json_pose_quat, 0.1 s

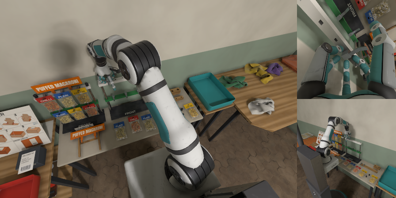R 713 207 384, 16 0 -99, 0 100 0, 35, tips 0 -27 147, 90 -29 145, 15 20 147, -15 20 146, -25 -8 147. Base. Camera 14 163 1007, 57 -20 -79, -33 -94 0
{"arm": {"position": [0.713, 0.207, 0.384], "rotation": [0.079, 0.001, 0.997, 0.001], "gripper": 0.035, "thumb": [0.000, -0.027, 0.147], "index": [0.090, -0.029, 0.145], "middle": [0.015, 0.020, 0.147], "ring": [-0.015, 0.020, 0.146], "little": [-0.025, -0.008, 0.147]}, "base": [0.000, 0.000, 0.000]}

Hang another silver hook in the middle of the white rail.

{"arm": {"position": [0.710, 0.207, 0.396], "gripper": 0.034, "index": [0.090, -0.029, 0.144], "middle": [0.014, 0.020, 0.147], "ring": [-0.015, 0.020, 0.147]}}
